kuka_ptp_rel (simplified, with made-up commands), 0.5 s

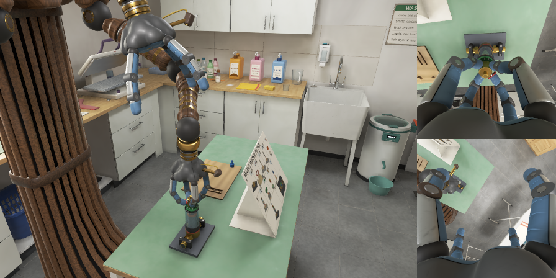R joints 60 108 -86 113 90 -76 155, 713 -292 647, 34 -3 -94, -16 -99 -3, 195, tips 0 -110 179, 109 0 179, 0 109 179, -109 0 179. L joints 6 62 -93 69 65 -77 -164, 679 -111 189, 0 -1 -100, 64 -77 0, 24, tips 0 22 178, 26 1 178, 0 -21 178, -25 0 178. Torso joints 674. Base. Camera 1048 -890 847, -32 84 -43, 94 35 0

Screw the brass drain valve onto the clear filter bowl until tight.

R: PTP_REL {A1 0.08, A2 -0.05, A3 0.00, A4 -0.05, A5 0.01, A6 0.03, A7 -0.13}
L: PTP_REL {A1 -0.54, A2 -0.08, A3 0.18, A4 -0.57, A5 0.25, A6 0.10, A7 -1.04}
L: GRIP(8.5)
L: SET_middle({middle_x 1.6, middle_y 0.5, middle_z -0.2})
SET_base({forward 0.0, left 0.2, turn_left 0.04})
